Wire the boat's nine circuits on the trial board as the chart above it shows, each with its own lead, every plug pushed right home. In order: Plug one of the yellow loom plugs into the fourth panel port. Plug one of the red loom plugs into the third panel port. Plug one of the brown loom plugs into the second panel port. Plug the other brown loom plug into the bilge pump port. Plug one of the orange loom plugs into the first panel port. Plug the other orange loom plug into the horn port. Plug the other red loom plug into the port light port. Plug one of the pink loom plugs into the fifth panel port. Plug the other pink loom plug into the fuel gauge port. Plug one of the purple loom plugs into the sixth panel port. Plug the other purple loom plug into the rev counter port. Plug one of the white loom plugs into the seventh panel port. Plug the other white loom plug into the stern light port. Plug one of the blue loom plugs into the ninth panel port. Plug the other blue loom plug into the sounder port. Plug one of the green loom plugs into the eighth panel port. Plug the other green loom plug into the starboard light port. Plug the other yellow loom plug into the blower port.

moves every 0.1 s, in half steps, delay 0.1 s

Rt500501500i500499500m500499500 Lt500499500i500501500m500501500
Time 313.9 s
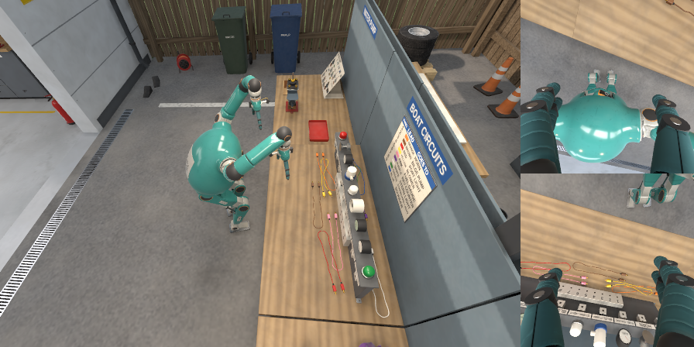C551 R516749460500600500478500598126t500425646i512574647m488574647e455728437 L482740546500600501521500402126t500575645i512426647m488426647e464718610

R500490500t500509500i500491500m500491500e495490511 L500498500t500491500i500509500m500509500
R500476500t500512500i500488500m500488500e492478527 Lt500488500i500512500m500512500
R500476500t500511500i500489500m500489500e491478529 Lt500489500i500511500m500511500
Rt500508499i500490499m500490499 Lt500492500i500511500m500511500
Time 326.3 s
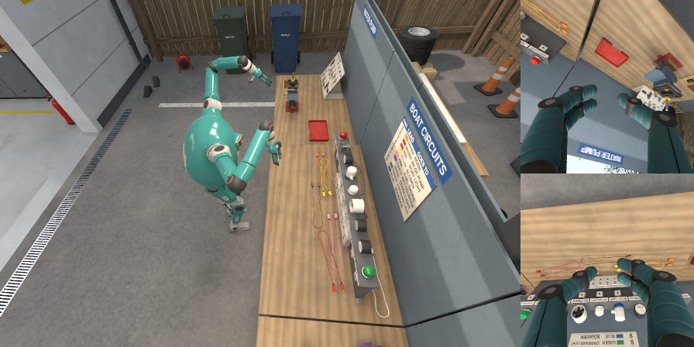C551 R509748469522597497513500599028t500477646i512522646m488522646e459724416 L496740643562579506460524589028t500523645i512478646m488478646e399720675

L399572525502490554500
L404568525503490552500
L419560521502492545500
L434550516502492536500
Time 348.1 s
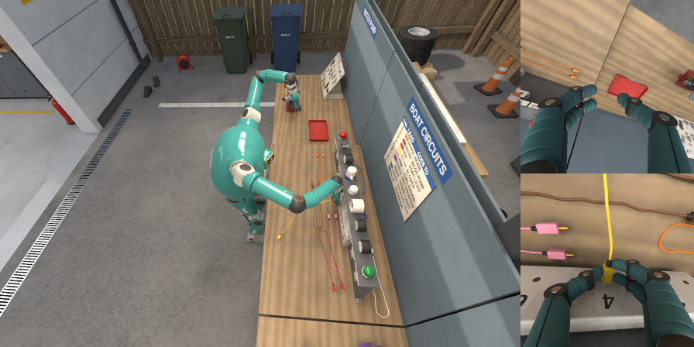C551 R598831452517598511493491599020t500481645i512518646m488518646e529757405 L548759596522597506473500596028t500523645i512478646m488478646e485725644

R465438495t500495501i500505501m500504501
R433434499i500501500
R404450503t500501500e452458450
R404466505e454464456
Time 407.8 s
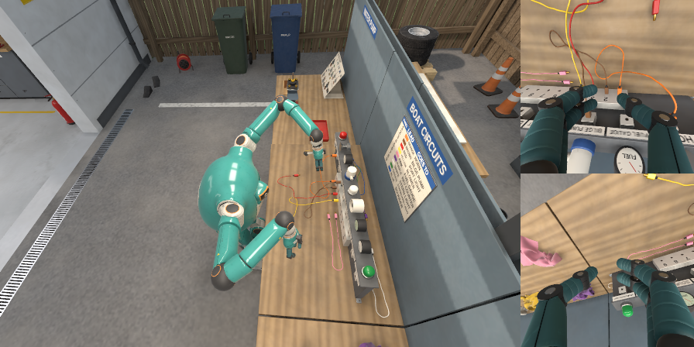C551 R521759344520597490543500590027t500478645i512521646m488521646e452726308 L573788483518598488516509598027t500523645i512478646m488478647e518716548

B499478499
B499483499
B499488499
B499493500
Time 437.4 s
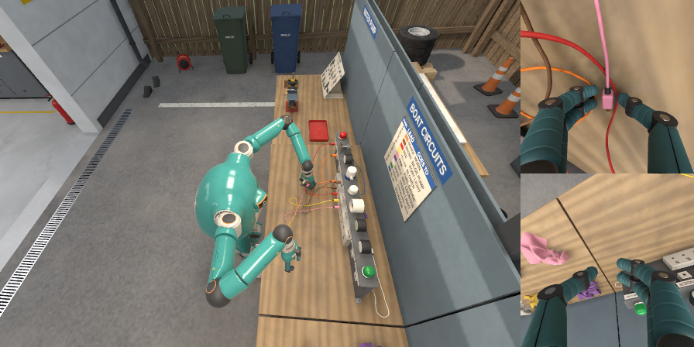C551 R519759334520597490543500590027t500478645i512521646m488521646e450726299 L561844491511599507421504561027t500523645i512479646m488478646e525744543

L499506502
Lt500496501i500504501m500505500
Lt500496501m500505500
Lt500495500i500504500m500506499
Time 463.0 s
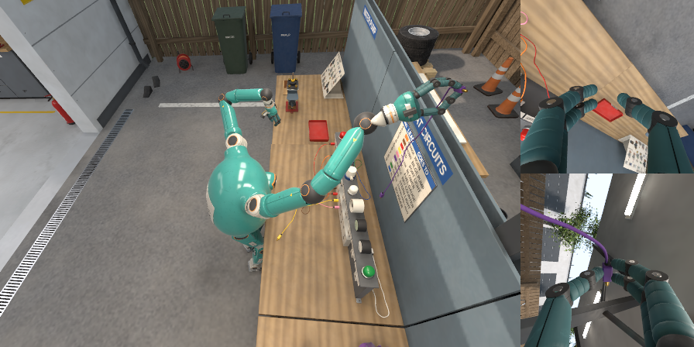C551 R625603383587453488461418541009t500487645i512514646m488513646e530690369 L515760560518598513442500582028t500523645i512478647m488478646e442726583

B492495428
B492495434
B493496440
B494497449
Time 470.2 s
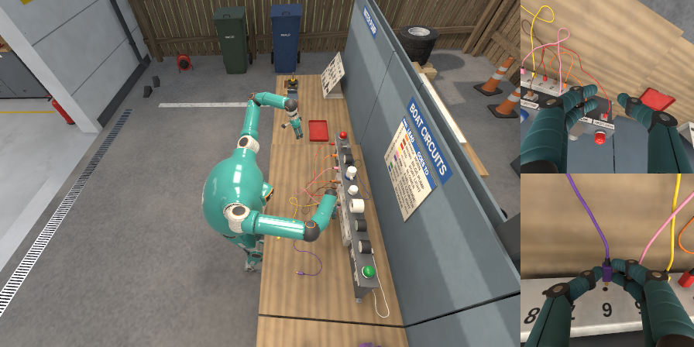C551 R592831428523597508503492600009t500486645i512513646m488512646e538752366 L543760531521597506473500596028t500523645i512478647m488478646e479726578

hold
hold
R497500501
R499500502
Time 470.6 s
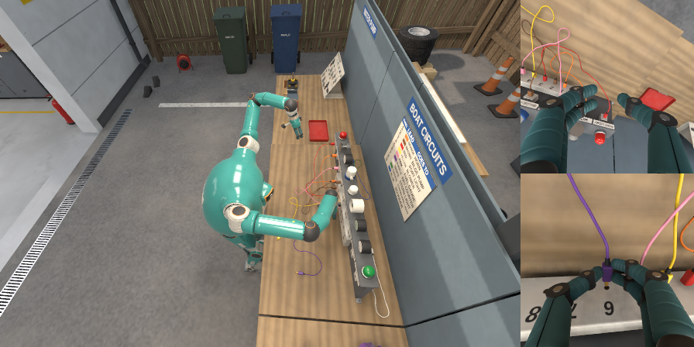C551 R592831428523597508502492600009t500486645i512513646m488512646e538752366 L543760531521597506473500596028t500523645i512478647m488478646e479726578

R504500500
R511500500501500503500
R516500498
R519500497
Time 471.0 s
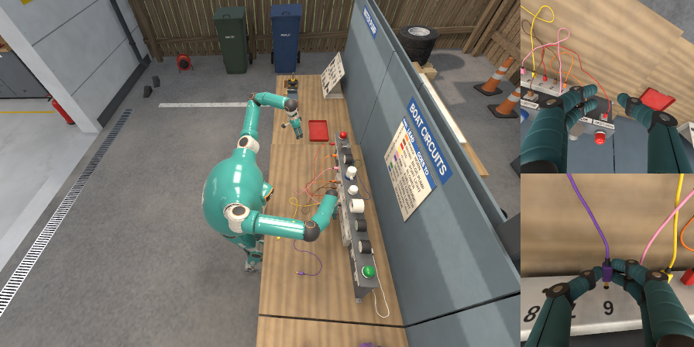C551 R593831428522597508503491600009t500486645i512513646m488512646e539752367 L543760531521597506473500596028t500523645i512478647m488478646e479726578

R525500498
R531500499
R537500497t500522489i500482492m500483492e505502518
R537500497t500524487i500480491m500481491e504500515
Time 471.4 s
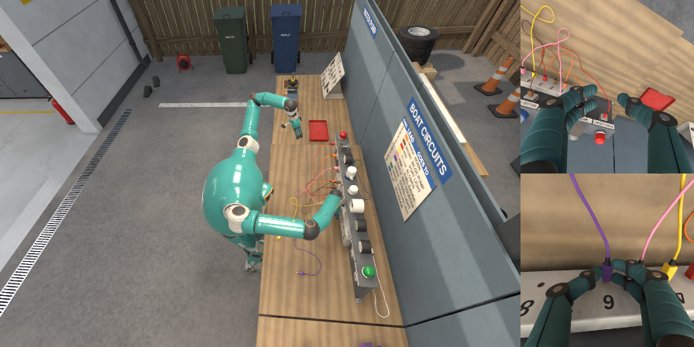C551 R597831428520598508503491600009t500486645i512513646m488512646e539754370 L543760531522597506473500596028t500523645i512478647m488478646e480726578

R528500497t500528484i500479490m500478489e502502510
R525498498
R513498499501500494500
R502498501
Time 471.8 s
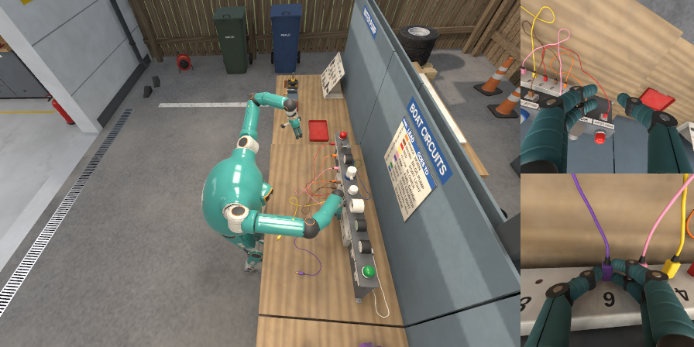C551 R598831427520598508502492600009t500487645i512513646m488512646e539753370 L543759531522597506473500596028t500523645i512478647m488478646e479726578

R496500500
R493498501
R497498501
R504500502t500525487i500481492m500480491
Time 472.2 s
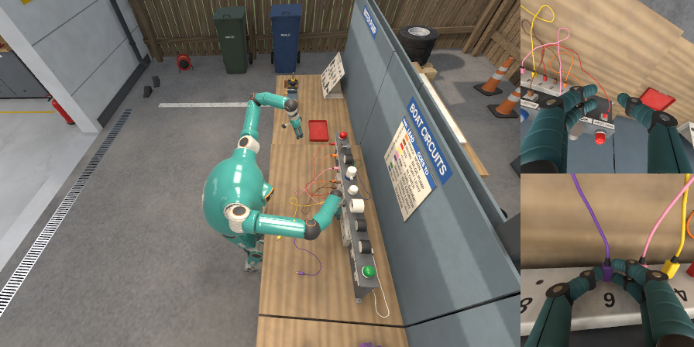C551 R598831427522597508502491600009t500487645i512513646m488512646e539753368 L544760531521597506473500596028t500523645i512478647m488478646e480726578

Rt500527484i500479490m500478489
Rt500525487i500481492m500480491
Rt500524487i500482492m500481491
Rt500521490i500485494m500483493
R502498501500500500500t500517492i500487495m500486494
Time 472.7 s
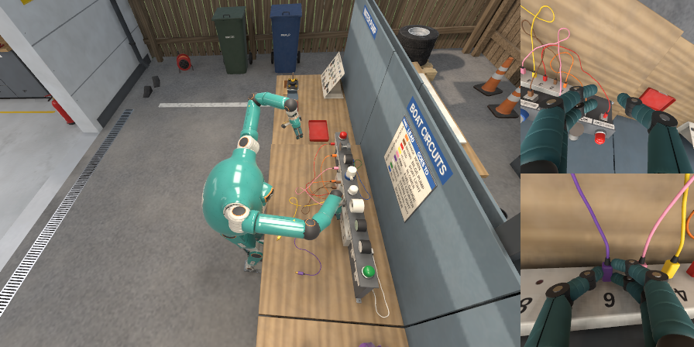C551 R598831427522597508502491600009t500486645i512514646m488512646e539753368 L543760531521597506473500596028t500523645i512478647m488478646e480726578

R500500500t500506498i500496499m500495499
R499500502t500499500i500501500m500501500
R497498501t500498500i500502500m500502500
R496492500500502500500t500497500i500503500m500503500
R484468493500512500500t500497500i500504500m500504500
R471446483500528500500t500494500i500506500m500508500
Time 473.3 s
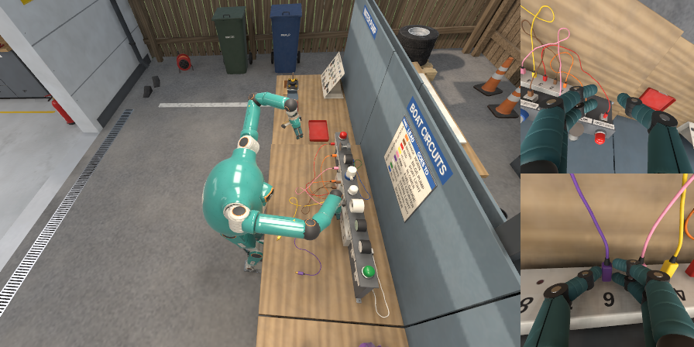C551 R597830427522597508504491600015t500483646i512516646m488515647e539751367 L543760531521597506473500596028t500523645i512478647m488478646e480726578

R459454464500550500500e486452468
R451474448499566502500e484458462
R449492438499574502500e485472460
R449502433499578502500t500499500e485484460
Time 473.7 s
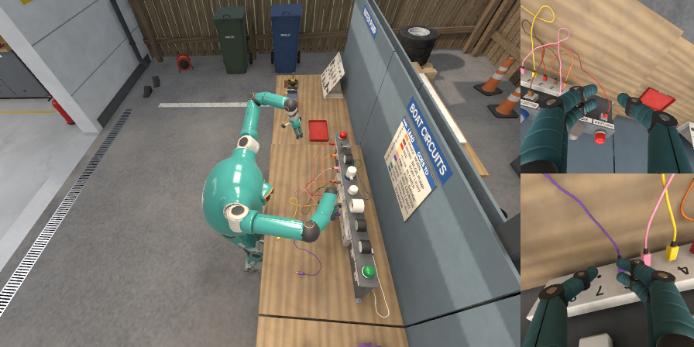C551 R587821419523597499542491590027t500478646i512521646m488522647e536742359 L543760531522597506473500596028t500523645i512478647m488478646e480726578

R451502432499580502500e483486464
R452502435499580502500e482488466
R450506434499580502500e482494466
R451506432499580502500e479494462
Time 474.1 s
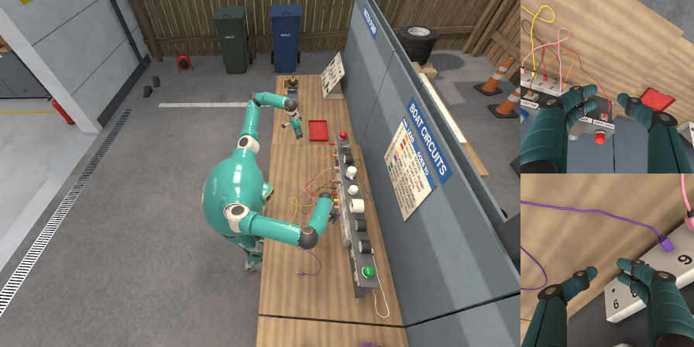C551 R577822404517598486585492552028t500477646i512521646m488522647e532740350 L543760531521597506473500596028t500523645i512478647m488478646e479726578

R453504433499578502500
R451506432499578502500
R451506432500578500500
R453504433502580501500
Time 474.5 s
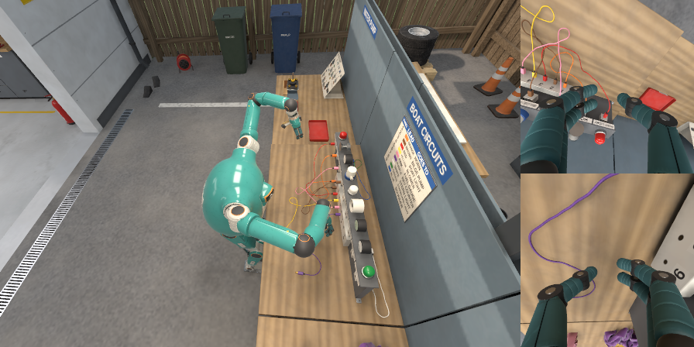C551 R566823389506598479600493496028t500477646i512521646m488522647e526739341 L543760531521597506473500596028t500523645i512478647m488478646e479725578

R453504433501580503500e464494453
R451506432501578503500e459492453
R451506432500578500500e454494451
R451504432500580500500
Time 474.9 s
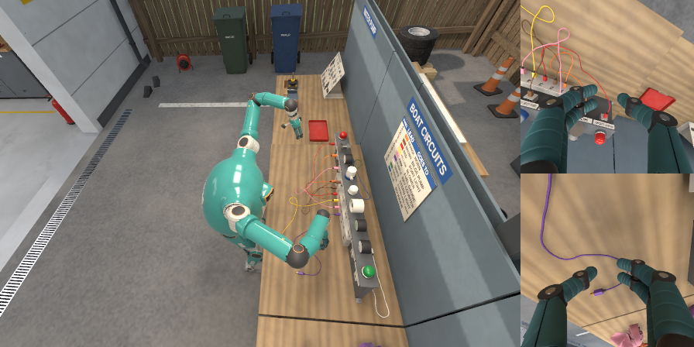C551 R555824374493598481580494441028t500477646i512522646m488522647e517738330 L543760531521597506473500596028t500523645i512478647m488478646e479726578

R451506432501580503500
R450506430501578503500
R450508430500578500500
R452508435500576500500
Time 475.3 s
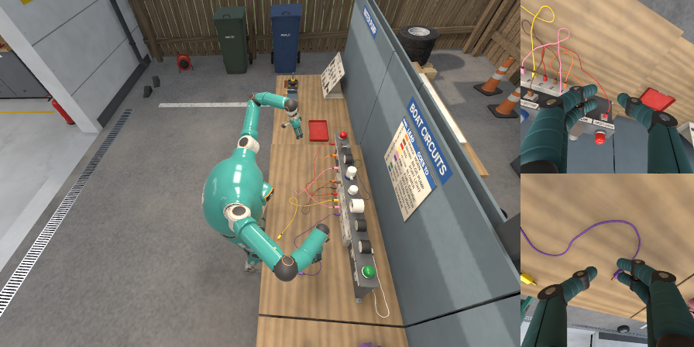C551 R544826359483598489533495406028t500477646i512522646m488522647e503738318 L543760531521597506473500596028t500523645i512478647m488478646e479726578

R456514441502572501500
R464522449502564501500e446496474
R476532465499544502500
R491538485500524500500
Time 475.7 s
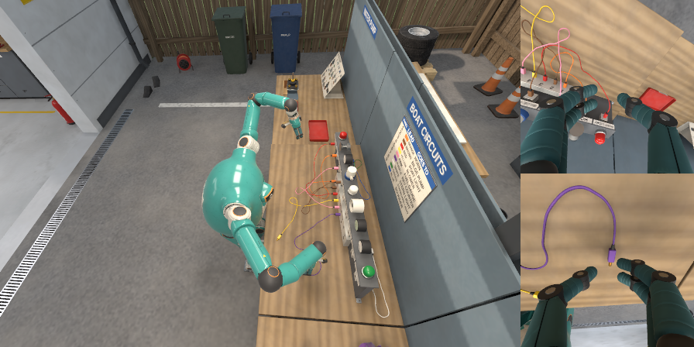C551 R535830347479598500483496402028t500477646i512522646m488522647e492738312 L543760531521597506473500596028t500523645i512478647m488478646e480726578

R497528497500510500500
hold
R500500500500500500500
hold
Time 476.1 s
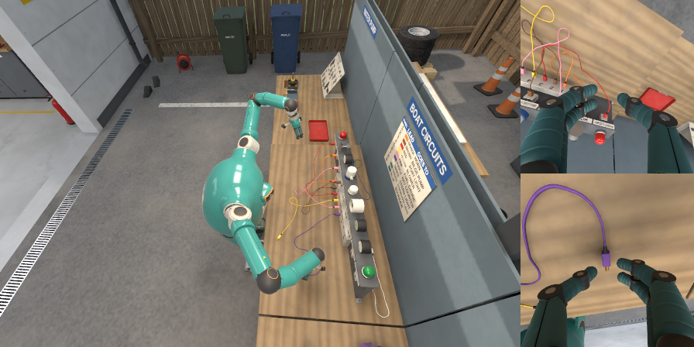C551 R535834346479598501476496403028t500477646i512522646m488522647e493739312 L543760531522597506473500596028t500523645i512478647m488478646e480726578

R500502500t500502500i500498501m500497500
R501518503500498500500t500506498i500497499m500495498
R501534503500496500500t500502500i500498500m500498500
R500538500500496500500t500506498i500496499m500495499
R500532500t500499501i500500501m500501501
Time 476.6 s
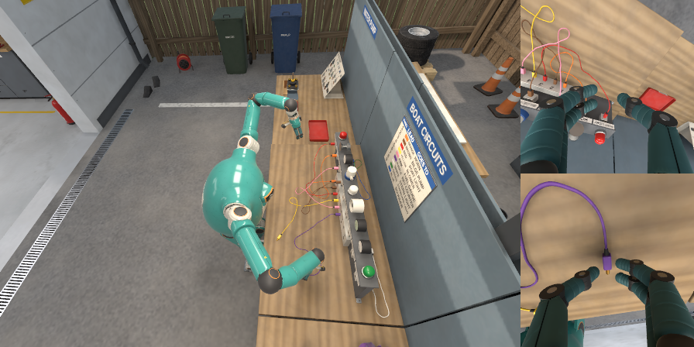C551 R535839346479598501478496403022t500480645i512519646m488519646e495742313 L543760531521597506473500596028t500523645i512478647m488478646e480726578

R500524500
R499520502
R499512502
hold
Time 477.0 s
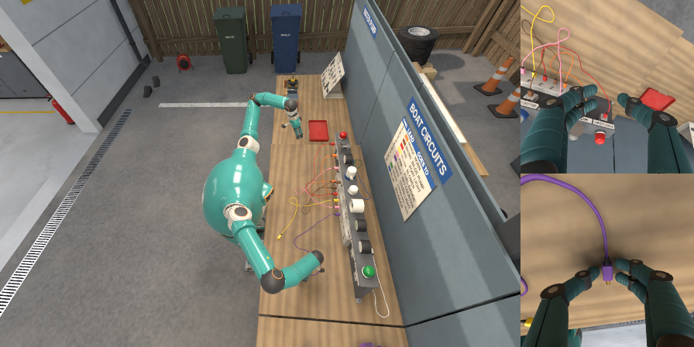C551 R535843346479598500478496403022t500480645i512519646m488519647e496744313 L543760531522597506473500596028t500523645i512478647m488478646e480726578

Rt500499500
hold
Rt500504500i500496500m500495500
hold
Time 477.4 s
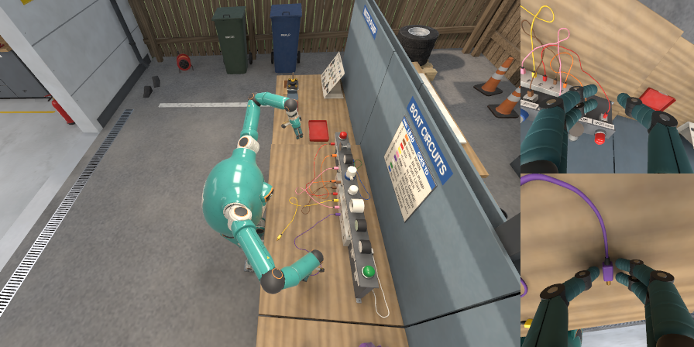C551 R535843346479598500478495403021t500481645i512520646m488519647e496744313 L543760531521597506473500596028t500523645i512478647m488478646e480726578

R500506500m500494500
Rt500505500m500494500
Ri500496500m500494499
Rt500499500m500499499
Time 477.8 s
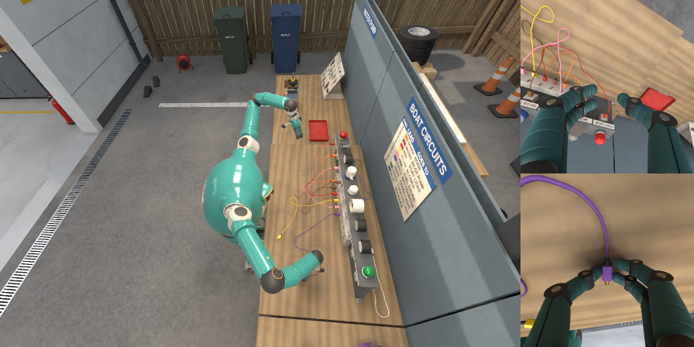C551 R535843346479598500478495403014t500485646i512519646m488513647e496744313 L543760531521597506473500596028t500523645i512478647m488478646e480726578

Rt500505498i500496499m500495498
Rt500516493i500488496m500486494
Rt500526486i500481492m500479490
Rt500526485i500480492m500476489
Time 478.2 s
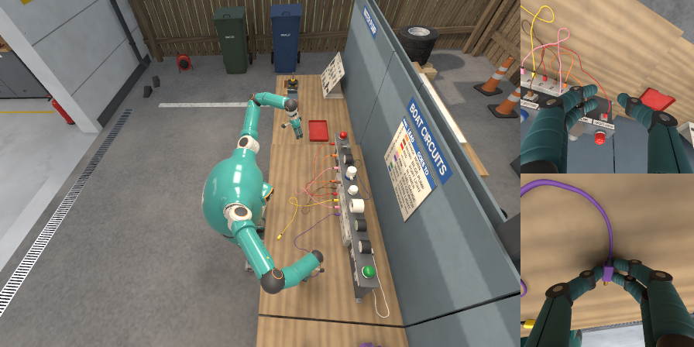C551 R535843346479598500478495403010t500488644i512516645m488513647e496744313 L543760531521597506473500596028t500523645i512478647m488478646e480726578

Rm500476488
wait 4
R501502503
R502496501500496500500
R504470502500482500500
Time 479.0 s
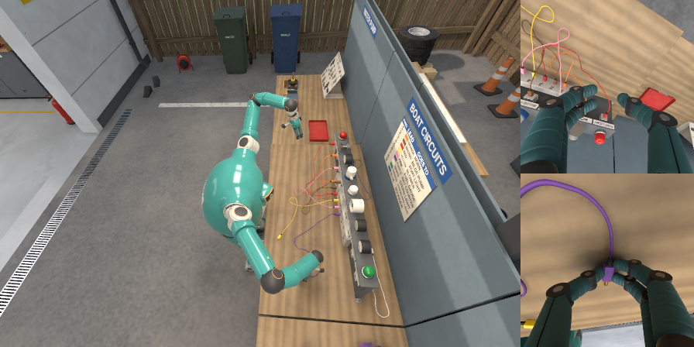C551 R535843346479598500478495403009t500489644i512516645m488513646e496744313 L543760531521597506473500596028t500523645i512478647m488478646e480726578

R505444502500464500500t500522488i500483493m500477489
R515440506500446500500t500516492i500487496m500482492e505470509
R525450509499432502500e517478512
R530460511499426502500e522486514
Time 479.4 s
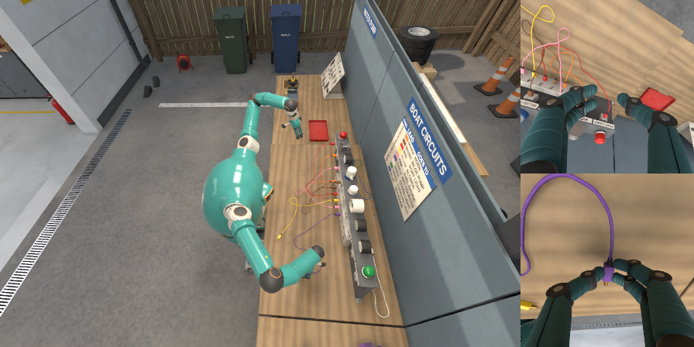C551 R537833347481598494509495401009t500488644i512516645m488513647e497738314 L543759531522597506473500596028t500523645i512478647m488478646e479726578

R532470512500424500500t500517492
R535470511498422499500
R532474512498422499500t500518491i500486495m500481492
R534474513500424500500i500487495
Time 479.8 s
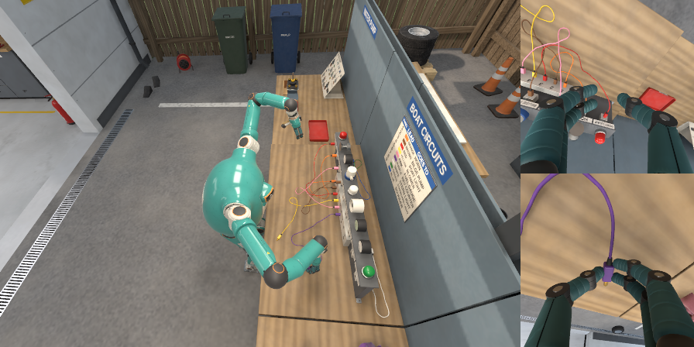C551 R544826350487598483562494422009t500488644i512516646m488512646e501737317 L543760531522597506473500596028t500523645i512478647m488478646e480726578

R533474510500424500500i500486495
R532474512500424500500t500521489i500484493m500479490e506484507
R532472512498424499500t500524487i500482492m500477489
R532474512498424499500t500525486i500481492m500476488
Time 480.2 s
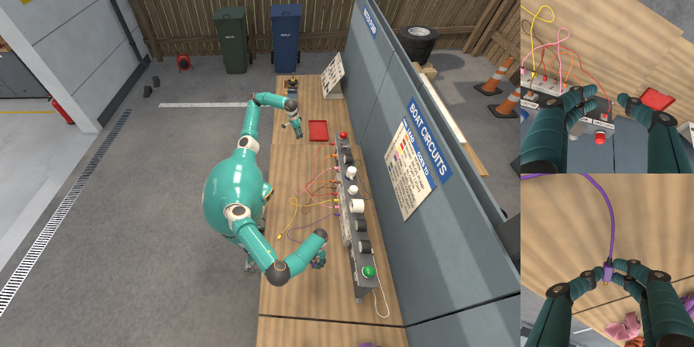C551 R552820352499598479595494468009t500488644i512516646m488512647e502734318 L543760531521597506473500596028t500523645i512478647m488478646e480726578

R533474510500424500500
R533474510502422501500
R534474508501422498500
R533474510501424498500e488488497
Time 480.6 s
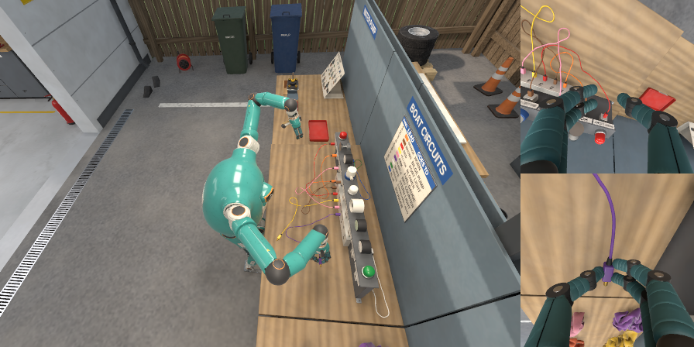C551 R559814355512598482597493525009t500488644i512515645m488512646e500733318 L543760531522597506473500596028t500523645i512478647m488478646e480726578

R531474509500424500500t500523488i500483493m500478489e490488498
R533472510500422500500t500518491i500487495m500481491e492490499
R534476508502424501500t500521489i500485494m500479490
R535472509502422501500t500518491i500487495m500481491
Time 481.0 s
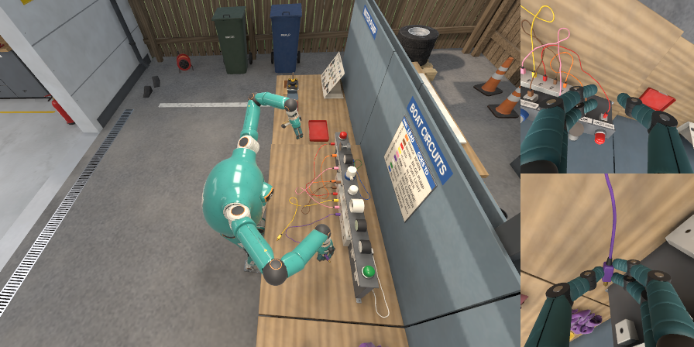C551 R566809357520598491568492573009t500488644i512516645m488512647e499731317 L543760531521597506473500596028t500523645i512478647m488478646e480726578

R536476507502424501500t500521489i500485494m500479490
R539480506500430500500t500524487i500482492m500477488
R543484506501436498500t500525486i500481492m500476488
R545492502501452498500t500520490i500485494m500480491
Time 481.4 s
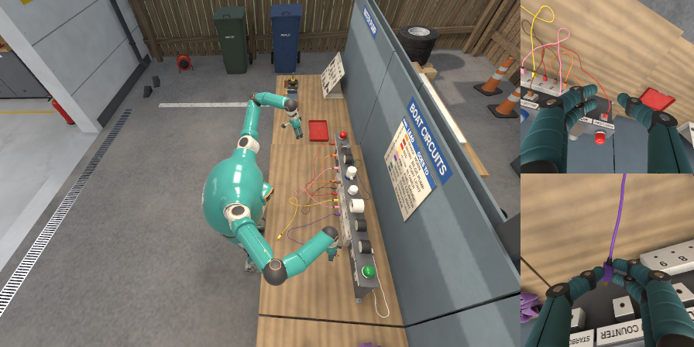C551 R575803359522598504521492598009t500488644i512516645m488512646e501732318 L543760531522597506473500596028t500523645i512478647m488478646e480726578

R543498497500470500500t500517492i500488495m500482492
R527502499500484500500
Re506498505
R500500500
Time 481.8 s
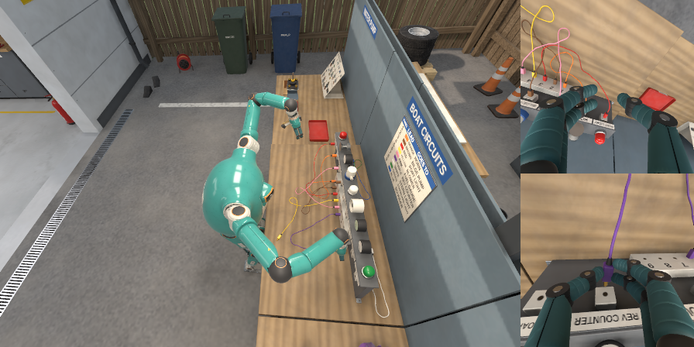C551 R582803359521597509500491600009t500488644i512516645m488512646e505734320 L544760531521597506473500596028t500523645i512478647m488478646e480726578

hold
hold
hold
R507500494499492497500
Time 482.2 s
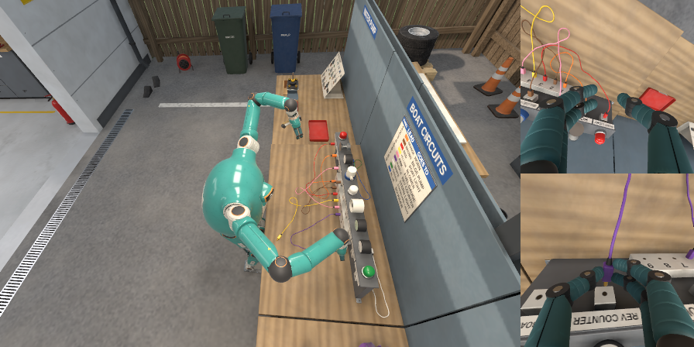C551 R582803359521597509500491600009t500487644i512516645m488512646e505733320 L543760531521597506473500596028t500523645i512478647m488478646e480726578

R514500493500486496500
R520502494501488498500
R526502496
R523500497
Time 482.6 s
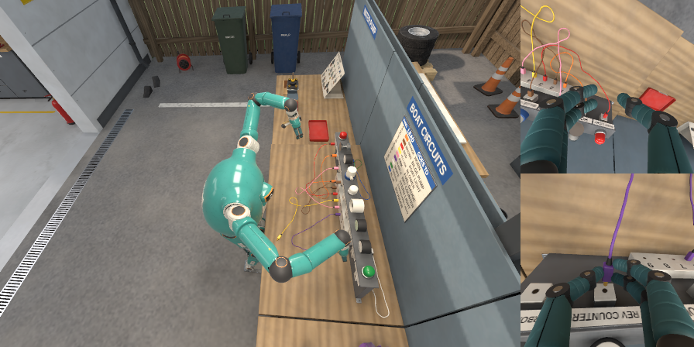C551 R585803358522597510493491599009t500487644i512516645m488512646e506735321 L543760531521597506473500596028t500523645i512478647m488478646e479726578

R521500498
R525500498
R532500497
R537500497t500520490i500485494m500480491
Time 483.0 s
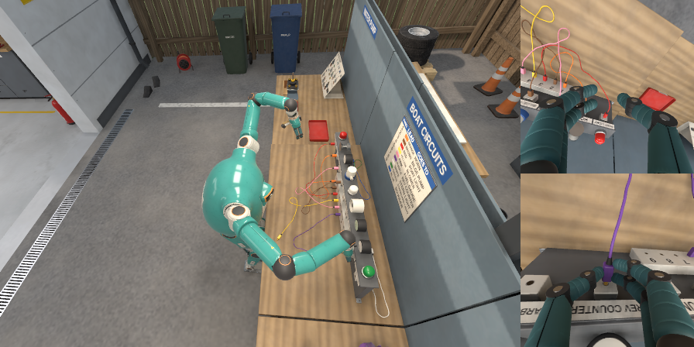C551 R590803357522597510493491599009t500488644i512516646m488512646e510736324 L543760531522597506473500596028t500523645i512478647m488478646e479726578

R537500497t500522488i500483493m500478489
R528502497t500526485i500481492m500477489
hold
R513502499t500525486
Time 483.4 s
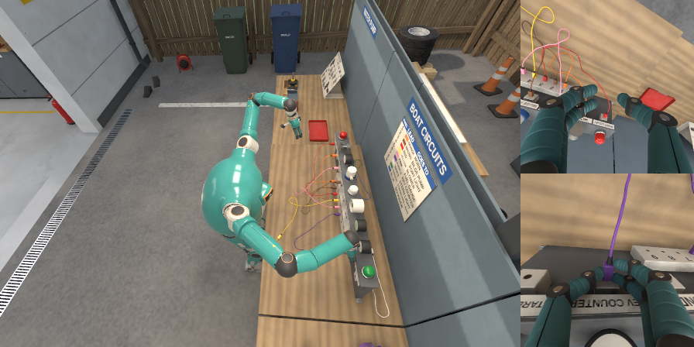C551 R591803357520597510493491599009t500488644i512516645m488512646e512736325 L542759531522597506473500596028t500523645i512478647m488478646e479726578

R502502501e490490493
R496502500
R493502501
R499502502
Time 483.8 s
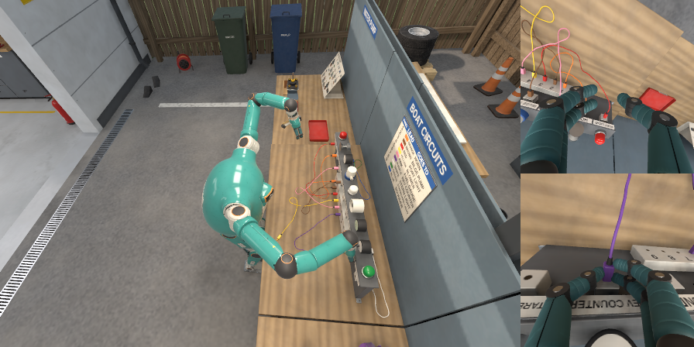C551 R591803357522597510493491599009t500488644i512516645m488512646e510735324 L544760531521597506473500596028t500523645i512478647m488478646e480726578

R504502502
hold
R504502500
hold
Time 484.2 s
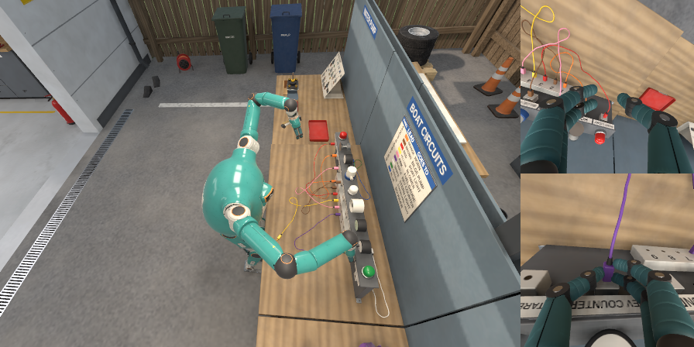C551 R591803357522597510493491599009t500488644i512516645m488512646e510735324 L543760531522597506473500596028t500523645i512478647m488478646e480726578

hold
R502502501t500513494i500490496m500488495
R499502502t500501500i500499500m500499500
R500500500t500499500i500501500m500501500
R496494498t500498500i500503500m500503500
R482466496498504499500t500497500i500504500m500504500
